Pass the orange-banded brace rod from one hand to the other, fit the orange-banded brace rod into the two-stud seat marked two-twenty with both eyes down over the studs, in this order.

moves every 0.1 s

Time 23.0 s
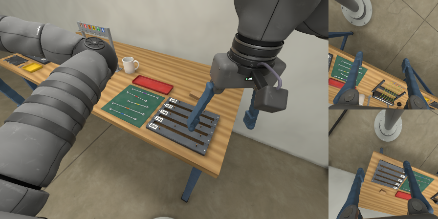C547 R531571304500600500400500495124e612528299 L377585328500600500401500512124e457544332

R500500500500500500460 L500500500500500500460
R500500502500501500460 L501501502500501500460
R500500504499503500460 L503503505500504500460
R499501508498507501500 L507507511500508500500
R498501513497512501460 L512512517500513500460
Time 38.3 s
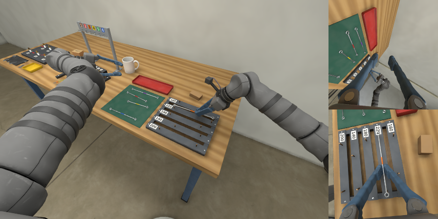C547 R539634372454585526549500587002e617592289 L440602419584539539525410535034e442563334

R500505500504500506500
hold
hold
R500501500500500501500
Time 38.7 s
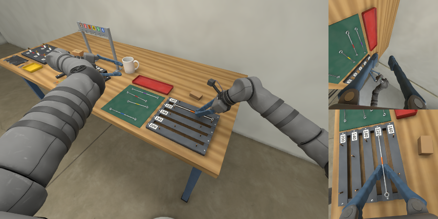C547 R539635372450582528549500587002e618595286 L440602419584539539525410535034e442563334

hold
hold
R500502500
R500504500
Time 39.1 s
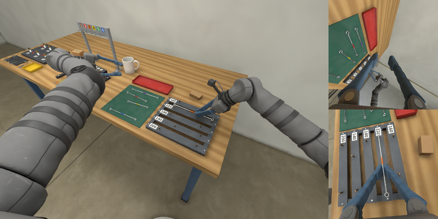C547 R539636372450582528549500587002e618595285 L440602419584539539525410535034e442563334

R500506500
R500508499
R500508499
R500508500
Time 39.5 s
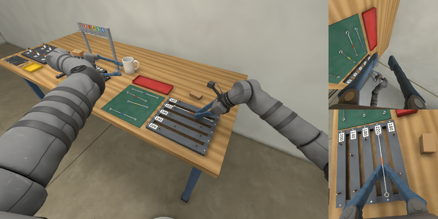C547 R539638371450582528549500587002e618596285 L440602419584539539525410535034e442563334

R500507500
R500506500
hold
hold
R500501500500500500518
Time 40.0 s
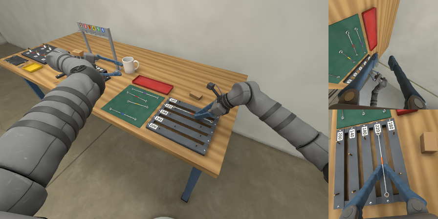C547 R539639371450582528549500587002e618597285 L440602419584539539525410535034e442563334

hold
hold
hold
R502503502
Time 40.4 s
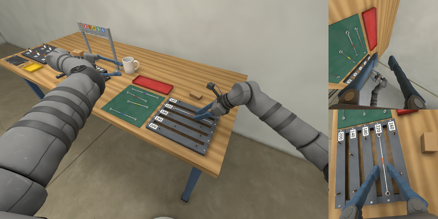C547 R539639371450582528549500587023e618597285 L440602419584539539525410535034e442563334

hold
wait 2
R502498502
R503491501
R507476499
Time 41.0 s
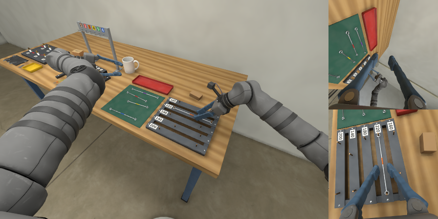C547 R539638371450582528549500587024e618597284 L440602419584539539525410535034e442563334

R511460494
R518449490
R521446488
R520453489
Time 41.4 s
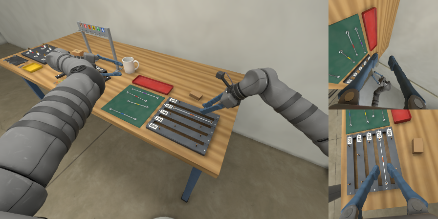C547 R545622368450582529549500587024e623590284 L440602419584539539525410535034e442563334

R515466491
R508481494
hold
R501497499
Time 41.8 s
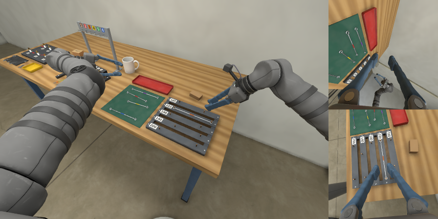C547 R547616367450582528549500587024e627585282 L440602419584539539525410535034e442563334

hold
hold
hold
hold
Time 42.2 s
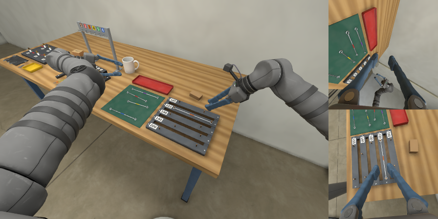C547 R548615367450582528549500587024e627585282 L440602419584539539525410535034e442563334

hold
hold
hold
hold
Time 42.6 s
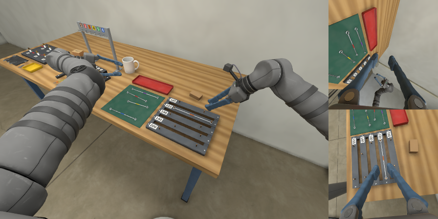C547 R548615367450582528549500587024e627585282 L440602419584539539525410535034e442563334

done
